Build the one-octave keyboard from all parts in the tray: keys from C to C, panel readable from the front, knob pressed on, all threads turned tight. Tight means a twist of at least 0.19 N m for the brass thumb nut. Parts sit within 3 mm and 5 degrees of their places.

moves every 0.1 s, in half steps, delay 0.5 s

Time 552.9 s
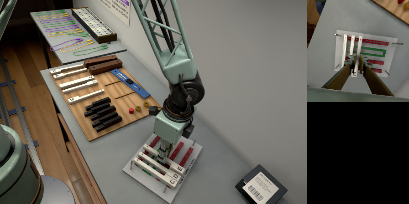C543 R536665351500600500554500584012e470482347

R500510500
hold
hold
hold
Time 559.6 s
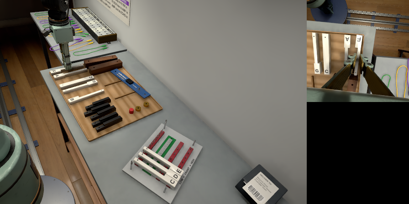C543 R408672488500600500447500585012e398484431

R500486500
R500468498
R507444493500498500500
R517430485500496500500
R534426465500494502500
R551438448498488502500
R571456429498480500500
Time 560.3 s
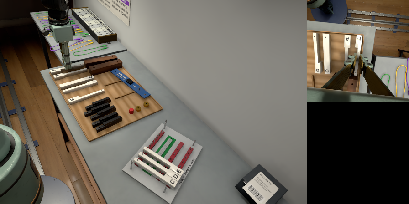C543 R408670488500600500447500585011e398484430

R581470418498472498500
R588484411496464497500
R590494412496458497500
R590500412495456495500
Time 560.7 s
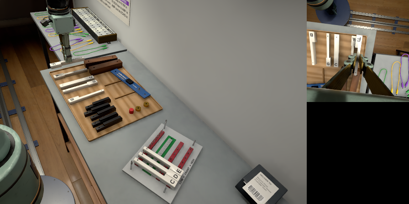C543 R413656483499600502443498582011e398476417

R588500409495454495500
R588502409497454493500
R588502409495454495500
R588502409495454495500
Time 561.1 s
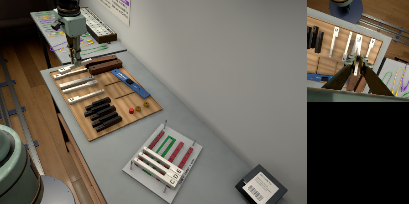C543 R430650465498600502426497567011e405470401

R588502409495452495500
R588502407495452493500
R590500410495454493500
R590500410495454493500
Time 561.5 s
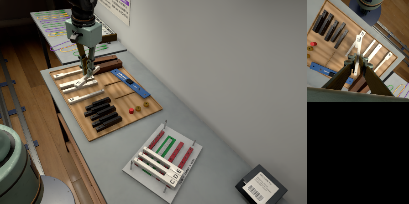C543 R448650446497600503408496539011e413468391

R590502410495454495500
R588502409495452495500
R590502410495452495500
R588502409495454495500
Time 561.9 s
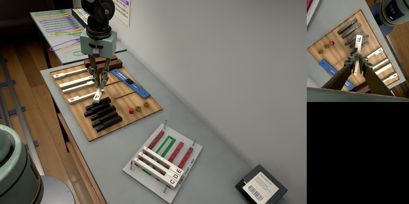C543 R467650427497600502400497505011e422467382

R590502410495454495500
R590502410493454495500
R588502409495454495500
R588502409495454495500
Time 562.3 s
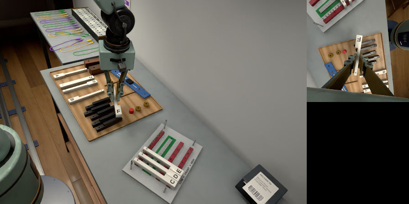C543 R485650408497600503404498471011e430467373

R590502408495458495500
R590504410495464495500
R590508410495472495500
R583514417495480495500
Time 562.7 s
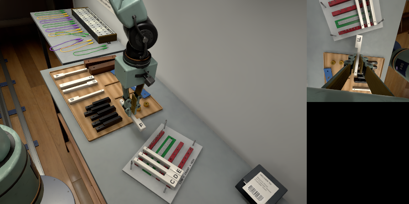C543 R502650392498600502417499445011e440469365

R573520425494488497500
R559530441
R543538459497498495500
R524536480
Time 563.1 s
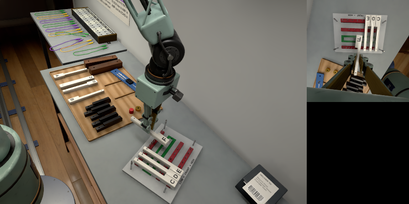C543 R522650371498600502439500420011e450472356

R507528493
R500514500
hold
hold
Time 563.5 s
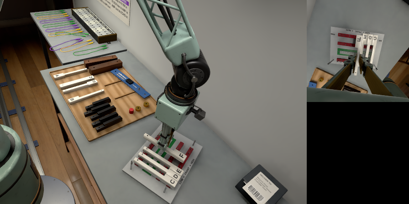C543 R536655356498600501445500416011e462478349

hold
R502502500
R502504500
R502506500
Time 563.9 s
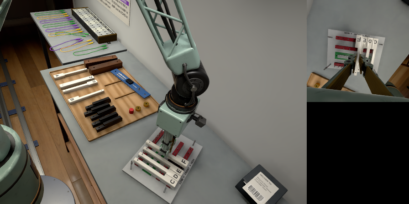C543 R538660355500600500446500416011e467481349

R500508500
R500508500
R500510500
R500510498
R500510500
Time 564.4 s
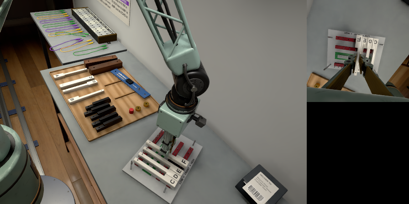C543 R538660355500600500446500416011e467481349

R500508500
R500510500500500502500
R500510500
R500510500
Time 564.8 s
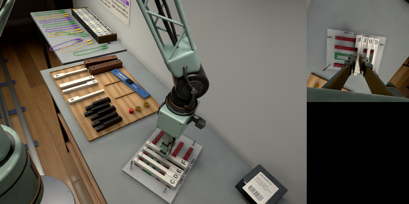C543 R538662355500600500446500416011e469482349

R500510500
R500510500
R500508500
hold
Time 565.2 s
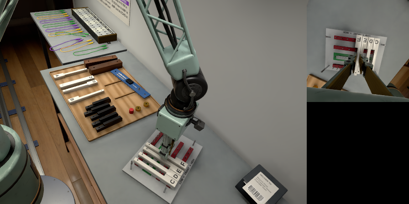C543 R538664355500600500446500416011e470483349

R500502500
hold
hold
R500502500500500500510
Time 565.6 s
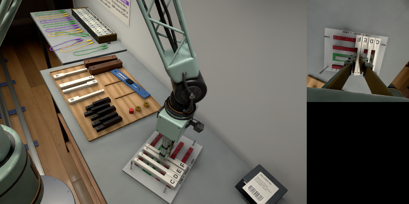C543 R538666355500600500446500416011e472484349

R500502500500500500504
hold
hold
hold
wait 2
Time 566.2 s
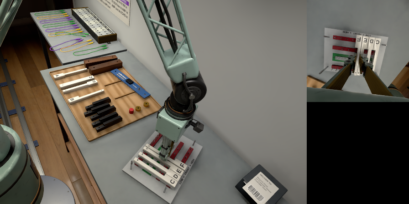C543 R538666355500600500446499416011e472484349

hold
R498488500
R493474505
R476464522
R454466543500496500500
R431472563500488500500
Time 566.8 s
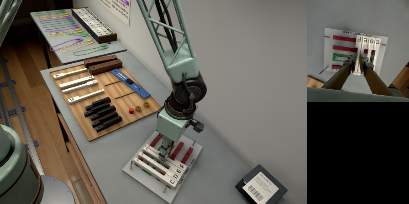C543 R538666355500600500446499416015e472484349

R416480577500482500505
R409490584502474502500
R409496584502468502500
R409500582501464504500
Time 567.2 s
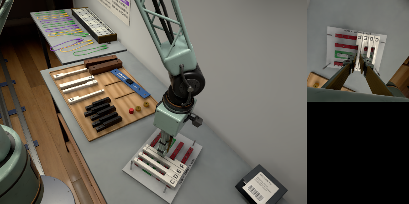C543 R535661358500600500446500416015e468481350

R407500584503462505500
R409500584503462505500
R407500586503462505500
R409500586503462505500
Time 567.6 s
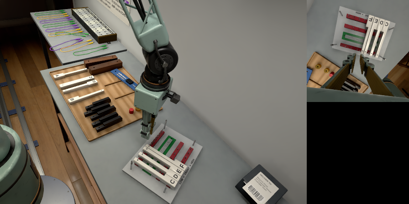C543 R517657374501600499460499409020e455475358

R409500584505462505500
R407500584505462505500
R407502584505462505500
R409500584503464507500
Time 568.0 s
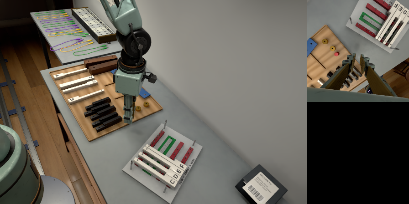C543 R498657392502600498486498401020e444471368

R411500582503464507500
R413502581505464507500
R412502581505464505500
R411502582505466505500
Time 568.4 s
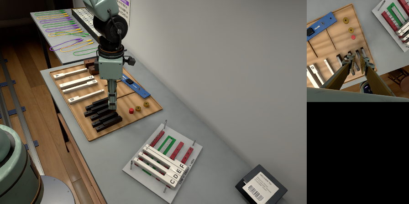C543 R479657410502600498513498401020e433469377

R409504584505470507500
R414510579505478507500
R421518574503484507500
R436526558503490507500
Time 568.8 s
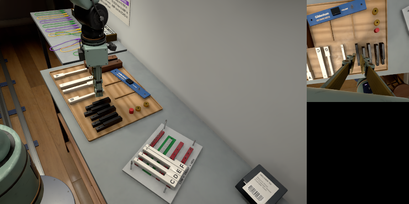C543 R460657427502600498539497408020e423468386

R454532543
R474532524
R490528511
R500516502
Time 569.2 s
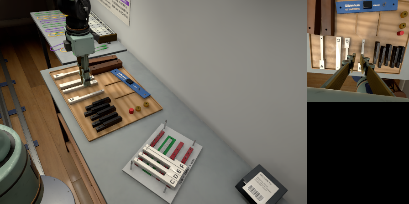C543 R442658444502600498556497417020e414469395

R500506500
hold
hold
R500506502
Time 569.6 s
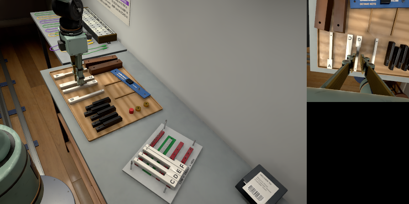C543 R434665451501600498559498419020e412473406

R500514502
R500520502
R500522500502498498500
R500522500
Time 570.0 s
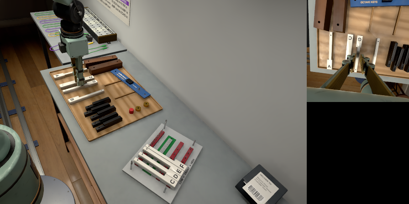C543 R434666451500600499558500419020e413474408

R500520500500500500500
R500514500
R500508500
R500504500
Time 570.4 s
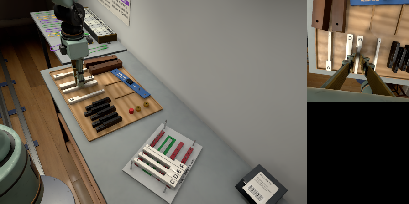C543 R434669452500600500558500419020e414476410

hold
hold
R500500500500500500487
hold
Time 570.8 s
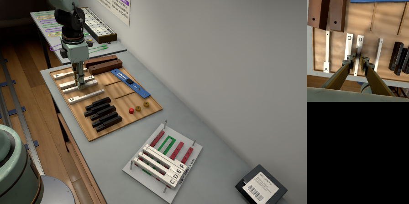C543 R434673452500600500559500419020e416478414

hold
hold
hold
hold
hold
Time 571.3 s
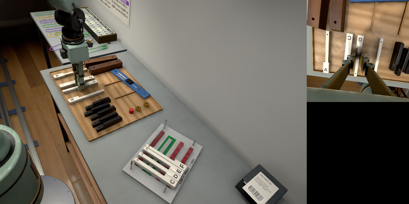C543 R434673452500600500559500419020e416478415

hold
R500486500
R502468498
R507446493
R514432486500502500500
R533430471500508500500
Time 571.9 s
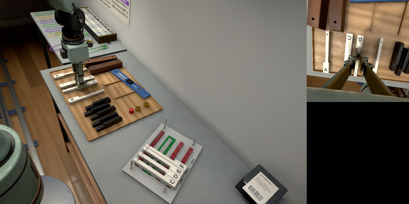C543 R434673452500600500559500419011e416478415

R554438456500512500500
R573454441498520500500
R585468429496526499500
R594484422496532497500
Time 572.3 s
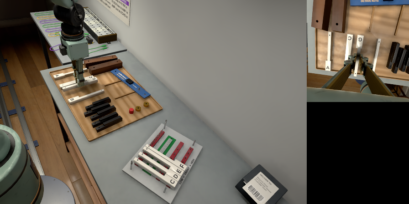C543 R434667451500600500559500419011e414475408

R596492421496534497500
R597498419495536495500
R597502419495536495500
R594502420493536495500
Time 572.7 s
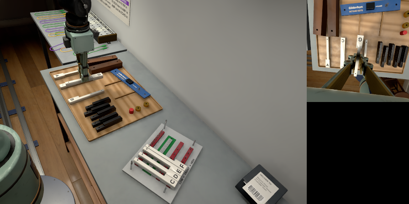C543 R444654443499600502552502414011e413468391

R594502420493536495500
R594502420493536495500
R597502419495536495500
R597502419495536495500
